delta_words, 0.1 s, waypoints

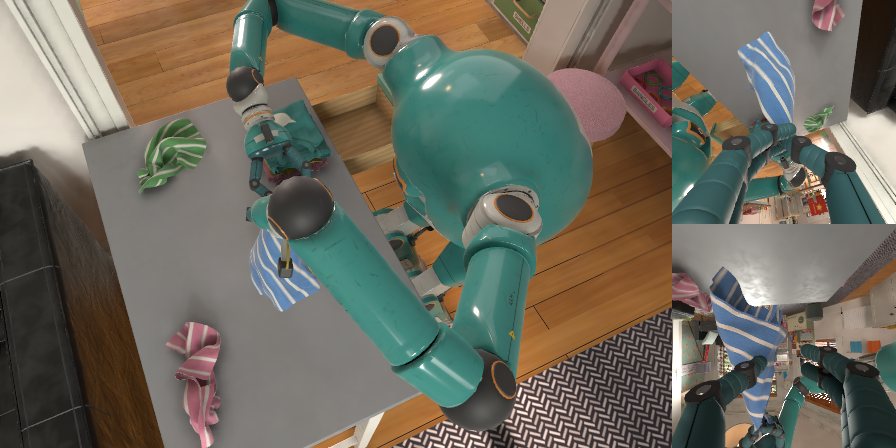R -74 836 536, 38 34 -86, 92 0 40, 36, tips 0 -27 146, 12 26 147, -12 26 147. L -79 700 410, -21 86 46, -98 -21 -4, 0, tips 0 4 144, 12 4 143, -12 -5 148. Base. Camera 1740, 2 87 50, 100 -2 0

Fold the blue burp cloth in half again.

R left 13 down 2 away 5 tipaway 0 open 1t500500500i500500500m500500500 L down 1 ccw 14t500478487i500509494m500522488 B500500500
